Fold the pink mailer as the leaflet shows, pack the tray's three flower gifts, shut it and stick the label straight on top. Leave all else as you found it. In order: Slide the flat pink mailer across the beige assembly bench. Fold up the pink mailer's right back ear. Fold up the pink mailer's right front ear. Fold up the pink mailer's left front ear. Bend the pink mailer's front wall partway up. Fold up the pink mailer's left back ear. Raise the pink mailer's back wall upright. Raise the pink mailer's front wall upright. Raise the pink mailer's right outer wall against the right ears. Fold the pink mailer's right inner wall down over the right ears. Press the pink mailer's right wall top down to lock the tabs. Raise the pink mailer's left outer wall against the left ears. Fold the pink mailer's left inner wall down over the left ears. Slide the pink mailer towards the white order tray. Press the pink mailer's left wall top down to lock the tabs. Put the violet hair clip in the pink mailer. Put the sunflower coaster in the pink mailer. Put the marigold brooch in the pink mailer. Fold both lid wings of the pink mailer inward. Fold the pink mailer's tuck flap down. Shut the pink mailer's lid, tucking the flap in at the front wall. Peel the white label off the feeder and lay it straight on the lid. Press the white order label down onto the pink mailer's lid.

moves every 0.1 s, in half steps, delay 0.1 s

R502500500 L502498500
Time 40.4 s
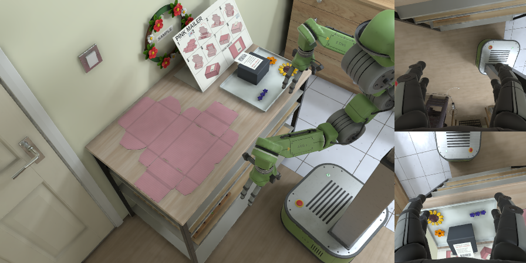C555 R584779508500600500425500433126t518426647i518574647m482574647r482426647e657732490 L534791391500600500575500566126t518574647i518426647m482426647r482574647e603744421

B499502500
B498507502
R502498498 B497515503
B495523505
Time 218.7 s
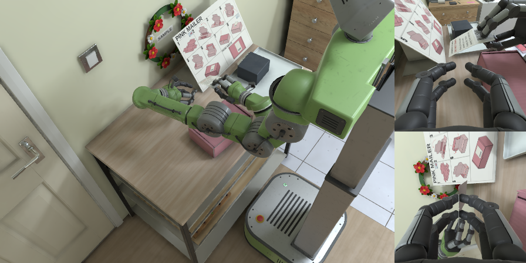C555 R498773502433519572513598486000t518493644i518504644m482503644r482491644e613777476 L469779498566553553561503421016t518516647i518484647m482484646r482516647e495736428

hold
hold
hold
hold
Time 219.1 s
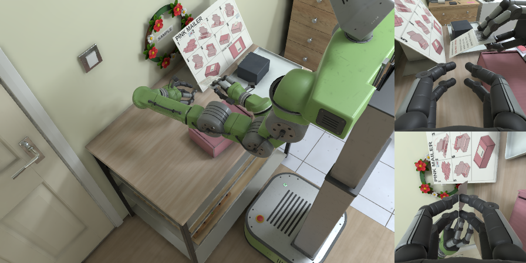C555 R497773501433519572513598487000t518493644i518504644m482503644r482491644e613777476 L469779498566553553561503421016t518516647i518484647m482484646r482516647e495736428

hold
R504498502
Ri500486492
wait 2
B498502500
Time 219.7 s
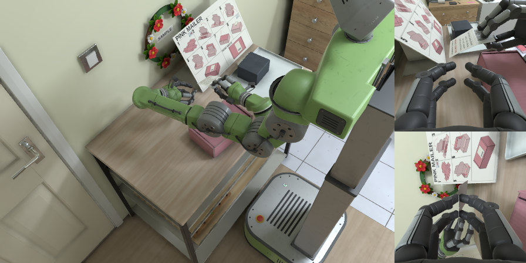C555 R498773502433519572513598487000t518493644i518504644m482503644r482491644e613777476 L469779498566553553561503421016t518516647i518484647m482484646r482516647e495736428

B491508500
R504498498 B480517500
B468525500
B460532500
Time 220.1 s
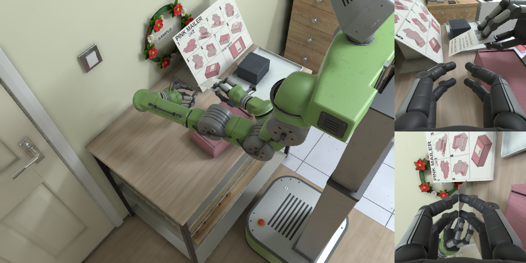C555 R499773496433519572513598486000t518493644i518504644m482503644r482491644e614777470 L470780492566553553561502421016t518516647i518484647m482484646r482516647e496736422

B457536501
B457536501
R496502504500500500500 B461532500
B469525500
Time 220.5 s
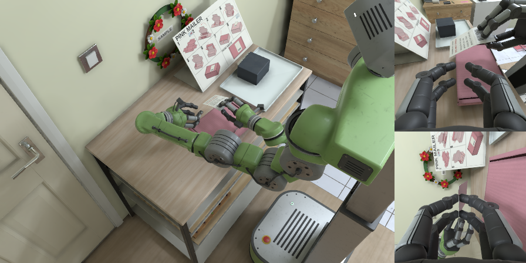C555 R504772469433518572513598487000t518493644i518504644m482503644r482491644e619777448 L475779465566553554562503421016t518516647i518484647m482484646r482516647e501736399

B480516500
B491507500
hold
hold
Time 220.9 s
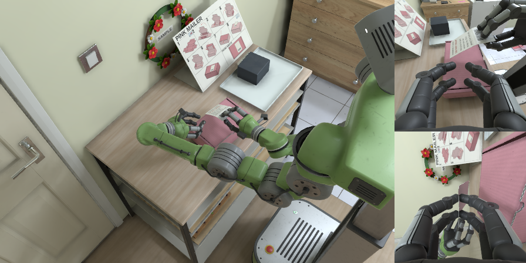C555 R506772460433518572512598487000t518493644i518504644m482503644r482491644e621777435 L477779456566553554562503421016t518516647i518484647m482484646r482516647e503736387

hold
R502498494
hold
hold
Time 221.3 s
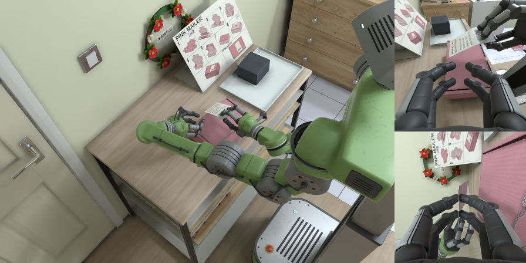C555 R506773462433518572513598487000t518493644i518504644m482503644r482491644e621777435 L477780458566553553562503421016t518516647i518484647m482484646r482516647e503736388

hold
hold
hold
R500524506502500498500e504486502 Le498492502
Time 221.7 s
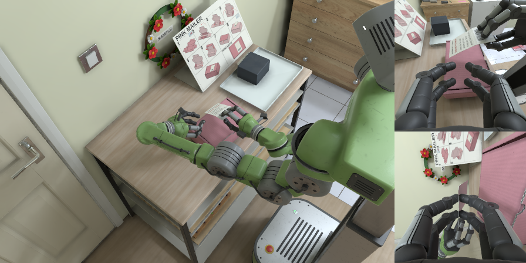C555 R506773461433518572513598487000t518493644i518504644m482503644r482491644e621777435 L477779457566553553562503421016t518516647i518484647m482484646r482516647e503736387

R499546510502498494500i500485492m500491496e506486502
R499552512500498492500e504496500
R499548510495498490500e500504500
R500532506487498487500e494500498
